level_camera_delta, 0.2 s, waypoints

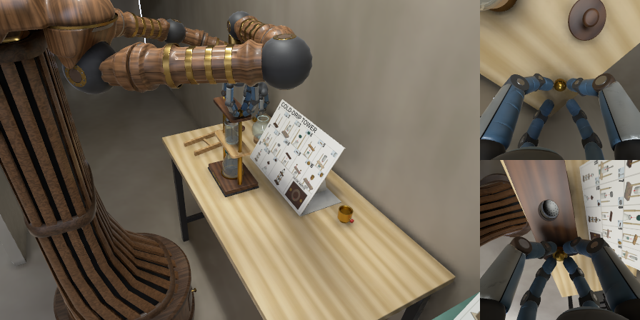R 3 563 1099, 0 100 0, 82 0 -58, 24, tips 0 -22 178, 21 0 178, 0 22 179, -22 0 179. L 84 870 1666, 0 100 0, -92 0 -40, 41, tips 0 30 179, 30 0 179, 0 -30 179, -30 0 179. Base. Camera 1642, 0 58 82, 100 0 0

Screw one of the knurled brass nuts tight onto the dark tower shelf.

R500498500500454500507t500495500i505500500m500505499r495500499 L500500500500500500501t500500500i500500500m500500500r500500500 B500500500
